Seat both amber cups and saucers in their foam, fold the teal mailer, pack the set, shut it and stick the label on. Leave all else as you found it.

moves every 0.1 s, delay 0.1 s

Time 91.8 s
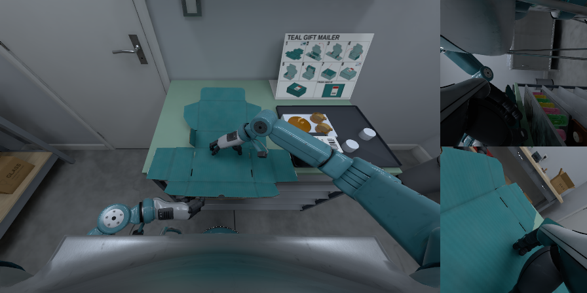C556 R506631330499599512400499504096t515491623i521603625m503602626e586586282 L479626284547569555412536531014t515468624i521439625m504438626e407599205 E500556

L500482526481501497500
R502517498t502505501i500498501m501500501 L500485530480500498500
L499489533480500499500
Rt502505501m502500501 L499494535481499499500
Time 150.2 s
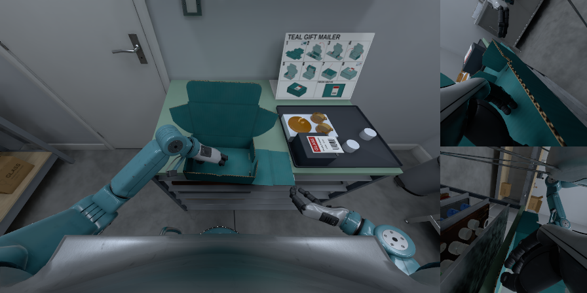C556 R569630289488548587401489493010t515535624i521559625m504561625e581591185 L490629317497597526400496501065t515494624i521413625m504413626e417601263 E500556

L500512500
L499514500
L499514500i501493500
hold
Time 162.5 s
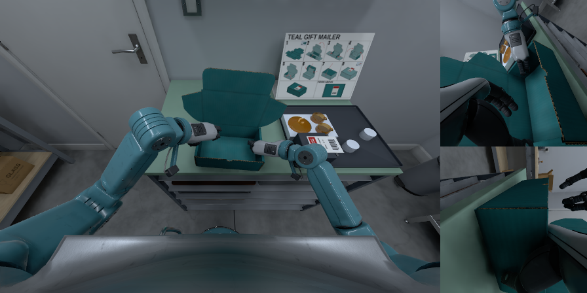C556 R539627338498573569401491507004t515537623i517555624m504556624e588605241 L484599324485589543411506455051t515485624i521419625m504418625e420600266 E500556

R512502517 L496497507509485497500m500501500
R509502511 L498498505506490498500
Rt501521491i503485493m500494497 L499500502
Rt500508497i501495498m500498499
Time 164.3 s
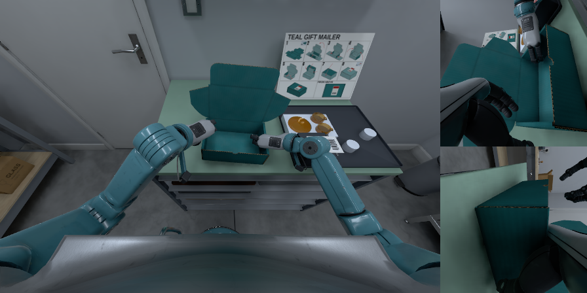C556 R543627344498572570401491506028t515525625i521568626m504568625e590603245 L483598326480585549420515442052t515487624i521420625m504420625e422602263 E500556

hold
hold
L501499499
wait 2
L500500500
hold
R500500498500499500500t500498500i500502500m501503500 L500501501
R500483494497497499500e504498504 L499502508
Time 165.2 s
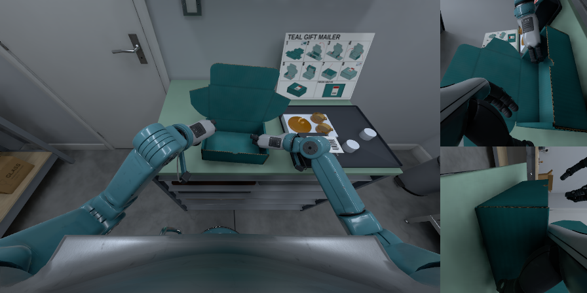C556 R543627344498572569401491506028t515525625i521568626m504568625e590603245 L483597326480585549420515442052t515487624i521420625m504420625e422602263 E500556

R500464489495496498500e509494510 L498504515500500498500
R500454487494497497500t500497500i500503500m500503500e512490516 L498504519
R500457487493499498500t500498500i500502500m500501500e511489518 L498504518501501498500
R500469491494505501500t500496500i500504500m500503500e503495510 L499502511501501498500
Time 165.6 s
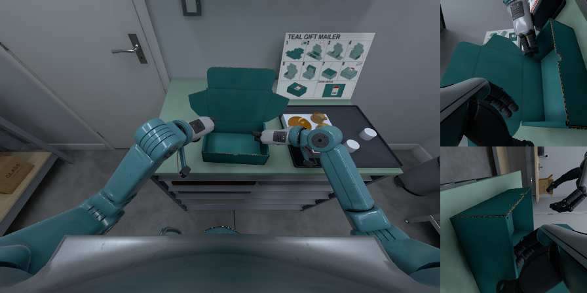C556 R543613339498577564400495503034t515523625i521571626m504572625e594600250 L482599332482585549420517442052t515487624i521420625m504420625e421601265 E500556

R500482495496512504500t500498500i500502500m500501500e494502500 L500501504
R500489496497515505500t500496500i500503500m500504500e489507495
R500491497498516505500t500498500m500502500
R499491497498517505500t500496500i500503500m500504500
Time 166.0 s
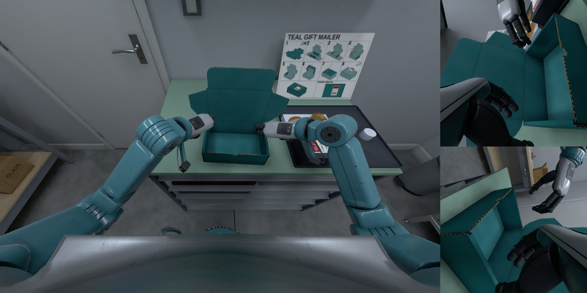C556 R543605336504580559402490520040t515519625i521574626m504574625e591602249 L482599334484585550420518443052t515487624i521420625m504420625e420601264 E500556

R500491497498517505500t500498500i500502500m500501500
R500491497497516504500t500496500i500504500m500503500
R500491497497516504500t500498500i500502500
R500491497498516505500t500497500i500503500m500504500
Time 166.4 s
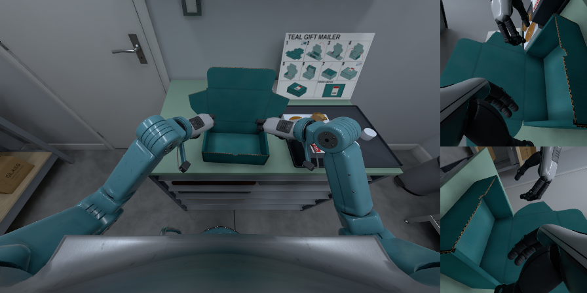C556 R544602335512583554411485543046t515516625i521578626m504577625e584605248 L482599334484585550420518443052t515487624i521420625m504420625e420601264 E500556

R500492497498515505500i500502500
R500495498499510503500
hold
hold
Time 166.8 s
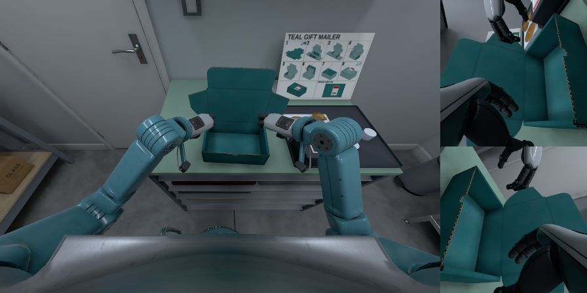C556 R544599334516585550421481558051t515514625i521580626m504580625e580607248 L482599334484585550420518443052t515487624i521420625m504420625e420601264 E500556

hold
hold
R499500499
hold
hold
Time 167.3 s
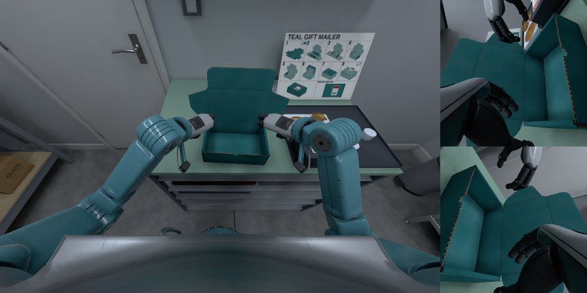C556 R544599333517585550421481558051t515514625i521580626m504581625e579607248 L482599334484585550420518443052t515487624i521420625m504420625e420601264 E500556

R500501499
hold
R500500500
B500497500
B501488500
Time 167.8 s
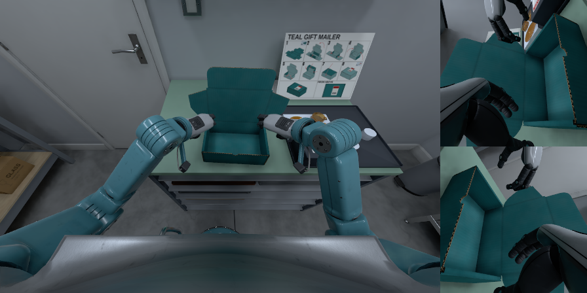C556 R544599333517585550421481558051t515514625i521580626m504581625e580607248 L482599334484585550420518443052t515487624i521420625m504420625e421601264 E500556

B502475500
B503461499
B503450499
B504443499
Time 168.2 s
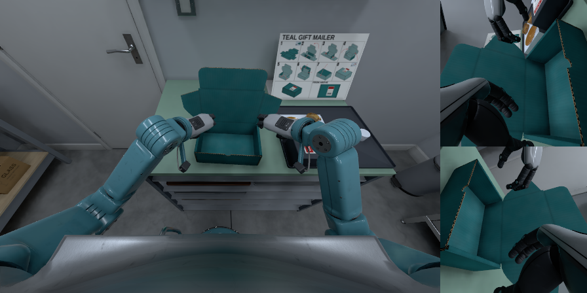C556 R544599333517585550421481558051t515514625i521580626m504581625e583607248 L482599334484585550420519443052t515487624i521420625m504420625e424601265 E500556

B505439499
B505438499
B504441499
B504446499
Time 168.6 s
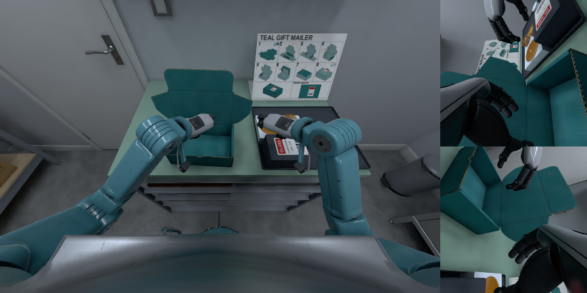C556 R543599333517585550421481558051t515514625i521580626m504581625e582607248 L482599334484585550420518443052t515487624i521420625m504420625e423601264 E500556

B503453499
B503463499
B502476500
B501489500
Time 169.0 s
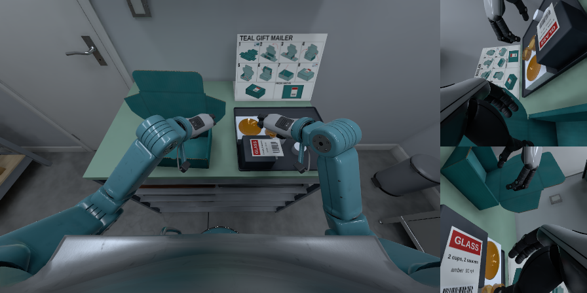C556 R543599333516585550421481558051t515514625i521580626m504581625e580607248 L482599334483585550420518442052t515487624i521420625m504420625e420601264 E500556

hold
hold
hold
hold
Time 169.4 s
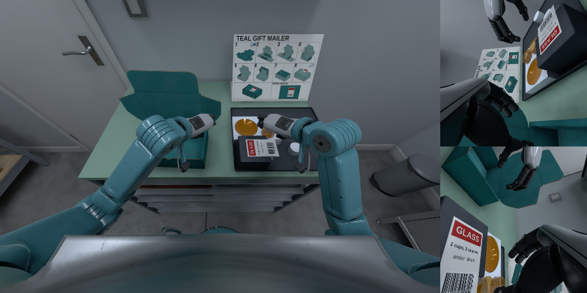C556 R544599333517585550421481558051t515514625i521580626m504581625e580607248 L482599334484585550420518443052t515487624i521420625m504420625e420601264 E500556

hold
hold
hold
R500495500e514491502 L500495500e499495500
R500487500e529477504 L500487500e498486500
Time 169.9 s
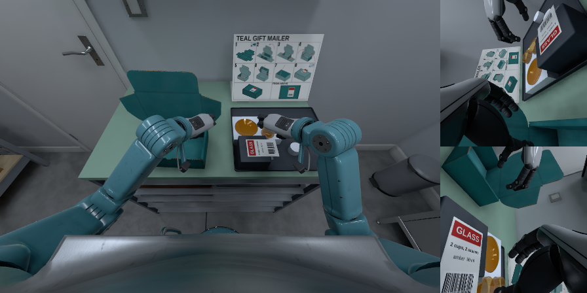C556 R543599333517585550421481558051t515514625i521580626m504581625e581606248 L482599334484585550420518443052t515487624i521420625m504420625e420601265 E500556

R501480500e535465505 L500480500e498478500
R500478499e532461505 L500478499e498475499
R500480500e528461503 L500480499e497476498
R500487500e524468503 L500487500e497482499
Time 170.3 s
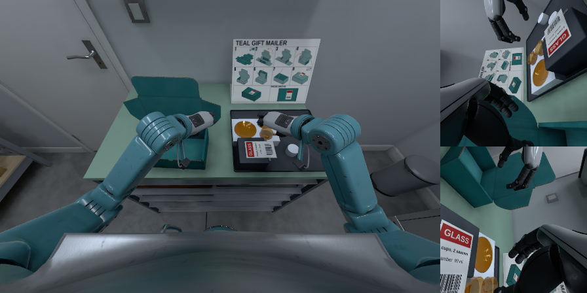C556 R543598336517585550421481558051t515514625i521580626m504581625e594598253 L482598336484585550420518443052t515487624i521420625m504420625e419599267 E500556

Re519480503 Le498492500
hold
R500500501 L500500501
hold
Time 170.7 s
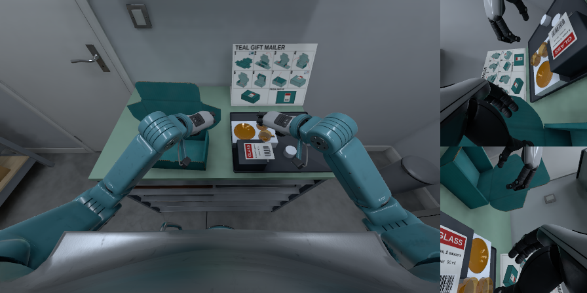C556 R544599336517585550421481558051t515514625i521580626m504581625e599596254 L482599337484585550420518443052t515487624i521420625m504420625e419599267 E500556

hold
R513504505502506504500 L514504504502493496500
R525508509503513508500 L529508508503486492500
R531510511503516510500 L538509509504483490500e537508499
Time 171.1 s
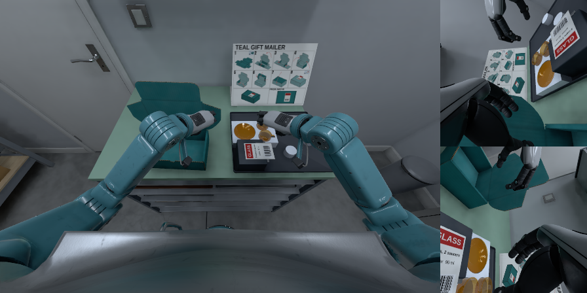C556 R547600338517585550425477562051t515514625i521580626m504581625e600597250 L486600338484585550425522438052t515487624i521420625m504420625e426602266 E500556

R531509511504516510500 L538509509504483490500e530501506
R529509512504516509500 L535509510504484490500e530499507
R528510513504515509500 L534509512504484490500e536500501
R525513517503514508500 L532512516504486491500e537500498
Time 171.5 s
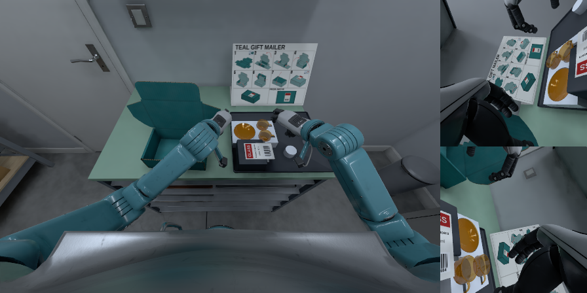C556 R560604343516585551446465576051t515514625i521580626m504581625e598600242 L501604343483585550446535423052t515487624i521420625m504420625e440602268 E500556

R520517523503512507500 L528517521504488493500e529494506
R510522534502507504500 L518523532502493496500e511486522
R501527543 L510527543e502479532
R496530547 L505530548e500475534
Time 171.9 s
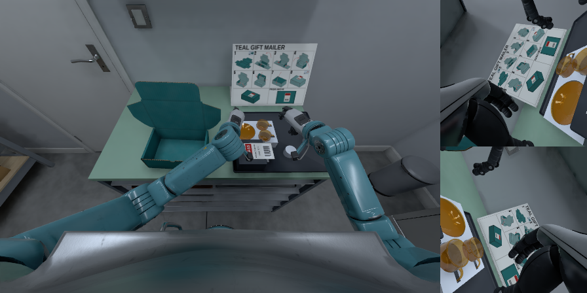C556 R566612355516584551460458581051t515514625i521580626m504581625e591602248 L511612354483584551461542418052t515487624i521420625m504420625e447597276 E500556

R495527544 L503528545e503473532
R496516528 L500518529e502482521
R498506510 Le499493508
hold
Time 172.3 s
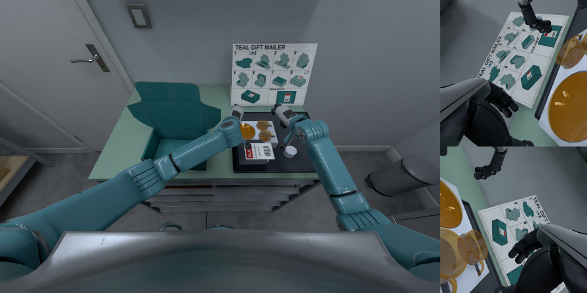C557 R565622369516584551460458581051t515514625i521580626m504581625e587602256 L512622368483584551461542418052t515487624i521420625m504420625e449590284 E500556

hold
hold
hold
L500500501
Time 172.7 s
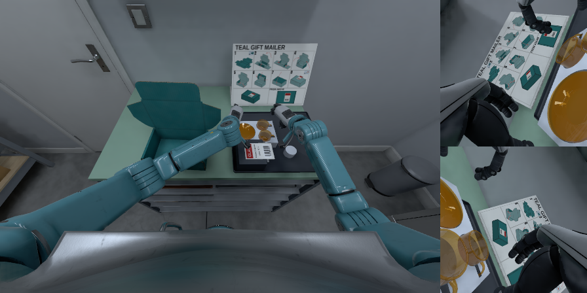C556 R565622369516584552460458581051t515514625i521580626m504581625e587602256 L512622368483584551461542418052t515487624i521420625m504420625e448590284 E500556

hold
hold
hold
R499513503 L502514502e501496504
R499526504 L503526504e504493507
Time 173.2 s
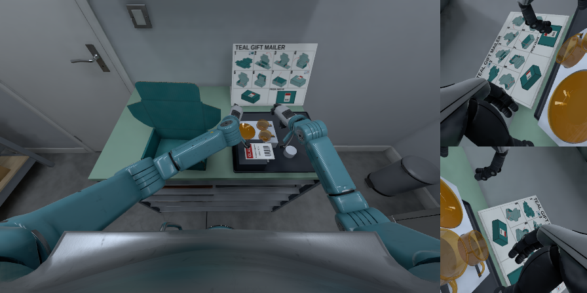C556 R565623370516584552459458581051t515514625i521580626m504581625e586602257 L513624369483584551461542418052t515487624i521420625m504420625e449589285 E500556

R499526503 L502525504e505492507
R499518501 L502517501e504493505
R496509500 L504509499e504494505
R493504500 L506503499500500500500e506495504
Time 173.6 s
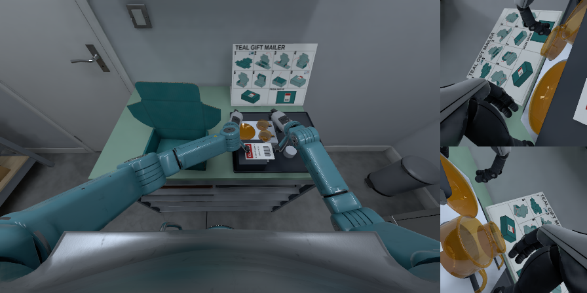C556 R564632370516584552459458581051t515514625i521580626m504581625e584603257 L514632370483584551461542418052t515487624i521420625m504420625e451586288 E500556

R492500500 L508500501e507494504
R493499500 L508500500e507494504
R495500500t501500500
hold
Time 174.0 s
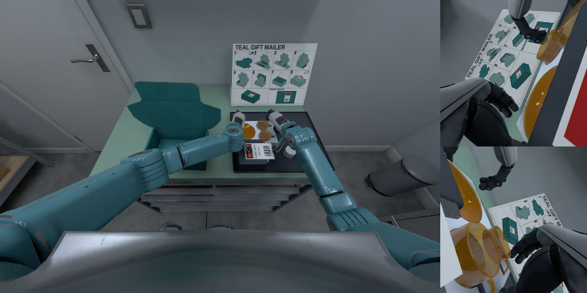C556 R562632370516584552459458581053t512512624i521580626m504581625e582603257 L516632370483584551461542418053t513488624i521420625m504420625e453584289 E500556

Rt504501500
Lt503499500
Rt505502500 Lt503498500
Rt505502500 Lt504498500
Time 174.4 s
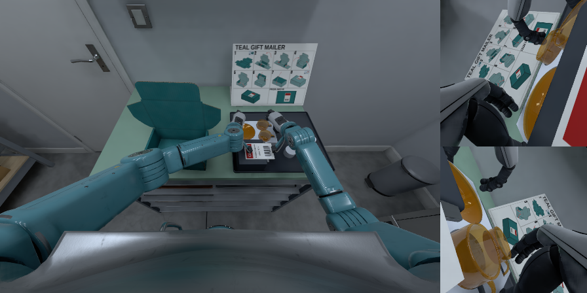C556 R561632370516584552459458581053t513512624i521580626m504581625e582603257 L516632370483584551461542418053t513488624i521420625m504420625e453584289 E500556

R499499500t505502500 L502499500
R497495500t506503500 L504495500
R495489499 L506489499t505498500e500493505
R495480499 L506479499t505497500e496487512
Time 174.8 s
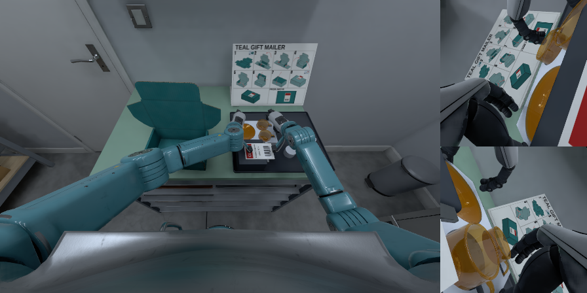C556 R561630370516584552459458581054t513511624i521580626m504581625e582603257 L516630370482584551461542418055t513489624i521420625m504420625e452583290 E500556

R495472500t507504500 L504470499t506495500e493484514
R496465500t508505500 L504465499t507494500e492486512
R496462499 L504462498e494487509
R495463496t509506500 L503462495t508493501e494489508
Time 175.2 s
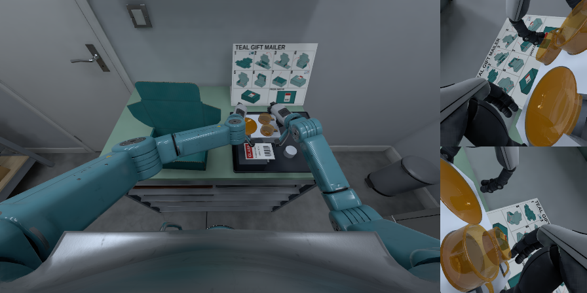C556 R561617370517584552459458581055t512511624i521580626m504581625e584602259 L516618370483584551460542418055t512490624i521420625m504420625e448577295 E500556

R494464492t509507500 L502464491500500499500t509492501e492491507
R489476478501502501500t510507500 L497475478501501499500
R484487464t510508500 L493485466501502499500t510492500
R481494456501503501500t511508500 L490493459501502499500
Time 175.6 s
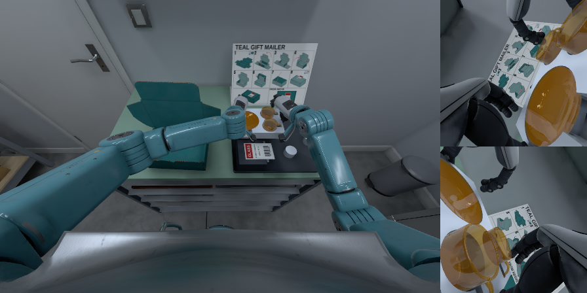C557 R559607362517583552459458581054t513511624i521580626m504581625e585603255 L513608362484584553459543419053t513488625i521420625m504420625e440577295 E500556

R481496454501503501500t511509500 L490495458501502499500e479510493
R481498455501503502500t512509500 L490497458501502499500t510493499e480509492
R478497457501503502500 L488496459501502499500t511493499e481508491
R470497463501503501500t512509500 L480496464501501499500e475507490
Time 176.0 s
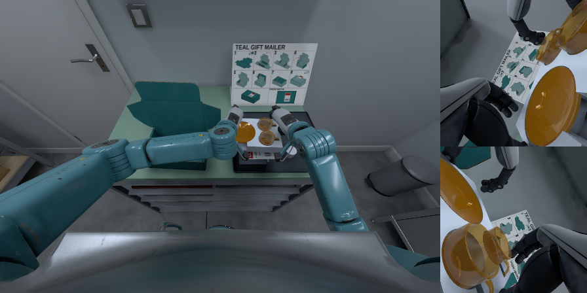C556 R552606344519582553462456581053t513512624i521580626m504581625e580608240 L507607346486582555456544422053t513488624i521420625m504420625e429581292 E500556

R460498471e472508483 L470497473501501499500t512492500e468504490
R451499486t512509499e478505503 L461498486e461499489
R446499498t513509499e483502521 L456498497t513491500e457494488
R444499503e485499532 L454499503e456490486
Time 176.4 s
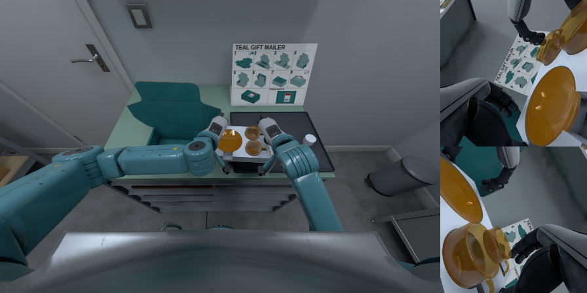C556 R536606337520582554463456582052t514513624i521580626m504581625e573610239 L490606340487582556455545423053t513488624i521420625m504420625e412580287 E500556

R443499504t513509499e484497536 L454499504e457487484
R443499504e482494538 L454498504t513491499
R443499505t513509499e479492540 L454498504
R443499505e472492535 L455498504t513490499
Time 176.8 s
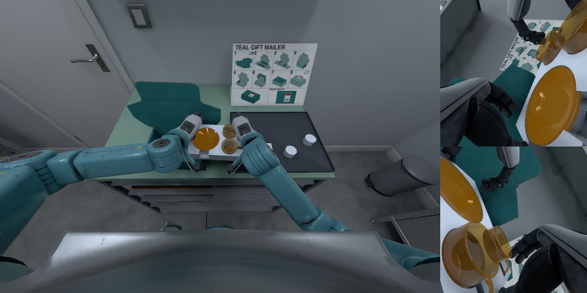C556 R515607339520582554463456582052t514513624i521580626m504581625e568607254 L469607342487582556455545423053t514487624i521420625m504420625e392573279 E500556

R443499504t513509499e461493524 L455499504
R443498504e456493517 L455498504t514490499
R443498504t514509499e461488523 L456499504
R448499505e470483529 L461500505
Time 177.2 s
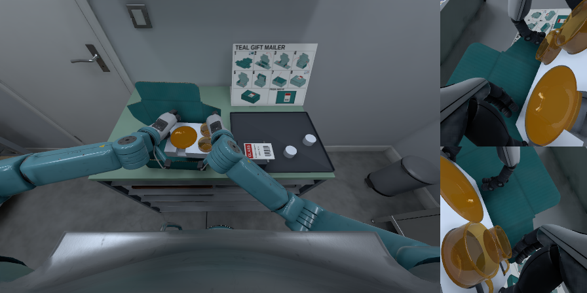C556 R493607342520582554463456582052t514513624i521580626m504581625e553604264 L448607345486582556455545423052t514487624i521420625m504420625e378563268 E500556

R454501506e475481530 L467501506
R458502506e477480527 L471501506
R462501506e477480524 L475502506t514490499
R474499503e484486514 L487501503
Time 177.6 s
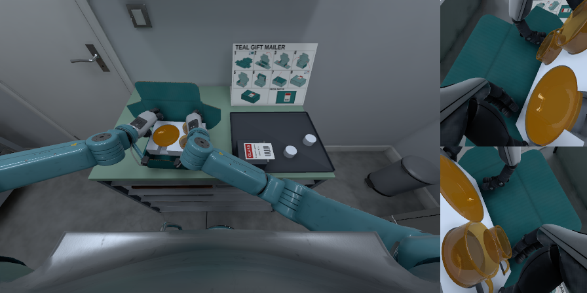C556 R478608345520582554463456582052t515513624i521580626m504581625e545596276 L432608348486582556455545423052t515487624i521420625m504420625e372557260 E500556

Re491494505 L500499500
L507497499500500499500
hold
hold
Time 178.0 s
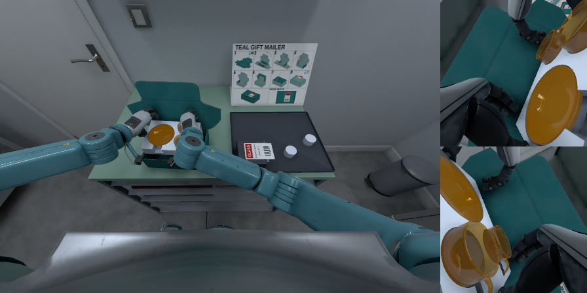C556 R476609345520582554463456582052t515513624i521580626m504581625e544595277 L430608348486582556454544423052t515487624i521420625m504420625e371556259 E500556

R493504500500501500500e496495505 L508508500500500496500t513489499
R494510501500501498500e496492509 L508517501499500494500
R494512501500501496500e495491509 L508521500499500492500
R494510500499501495500t513510499e493492507 L509520500500500491500
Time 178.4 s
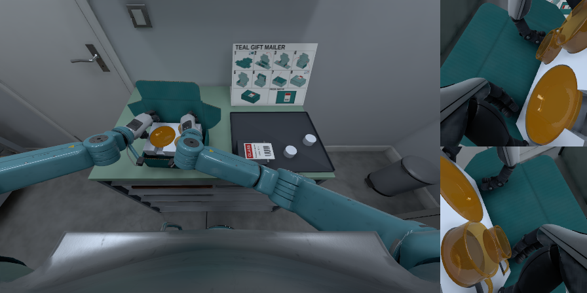C556 R476612346524581554461457582052t515513624i521580626m504581625e544592280 L430614349490583555457546423052t515487624i521420625m504420625e372559259 E500556

R494508499499500495500e492493505 L509518499500500492500
R494507499500500496500e493494504 L509516499499500493500
R494507499500501498500e493494504 L509513498499499494500
R493508498e493495504 L508511498
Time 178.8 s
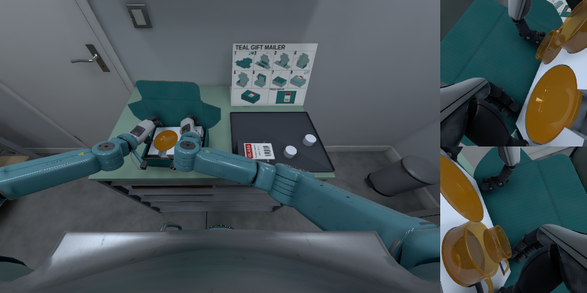C556 R477616346531579553458461582052t515513624i521580626m504581625e543590282 L430622349497584555460549422052t515486624i521420625m504420625e374564258 E500556

R491508498e492495503 L506509499500500497500
R490507498500500501500e491495502 L504508499
R490508498e492496501 L505508499t513491499
R492510498e493497501 L506508499
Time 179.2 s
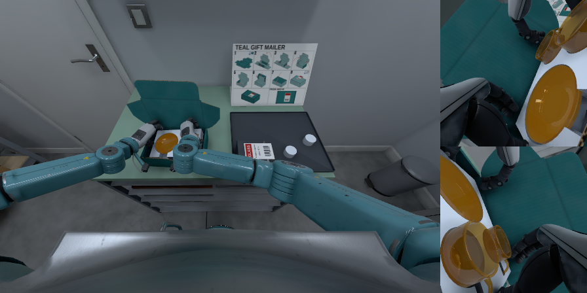C556 R475620346531578554457461582052t515514624i521580626m504581625e542589283 L429627349498584555461550423051t515486624i521420625m504420625e374566258 E500556

R494511498e495497501 L508508499
R495511499500501503500e497498501 L509508499500500499500
R496511499500501506500e499499501 L509505499500500501500
R496511498500501508500e502501500 L509503498500500504500
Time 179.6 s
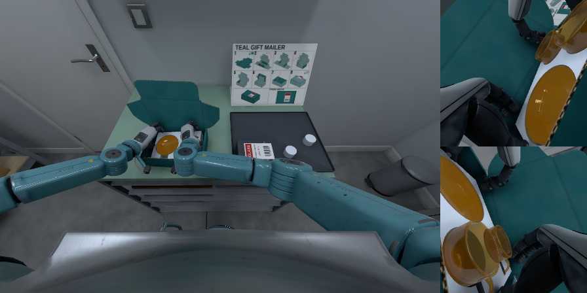C556 R475625347530579553458460582051t515515624i521580626m504580625e543588285 L429630349496583555460549423052t515486624i521420625m504420625e376568258 E500556

R496511498500501508500t514508500e502501500 L509501498500500505500
R496512498500500508500t514507500e502501499 L509501499500499504500
R496511498500500508500e502502497 L509502499500500504500
R496511498500501507500e500504496 L510503498500500503500
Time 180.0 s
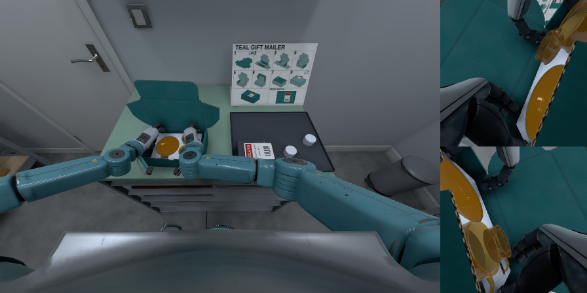C556 R476630346522581554462457582050t515515625i521580626m504580625e546588285 L429631349488582555455545423052t515486625i521420625m504420625e376568260 E500556

R495507499500501505500t514506499
L509501499500500499500
Rt514505499
hold
R495500498 L508500499t512492499
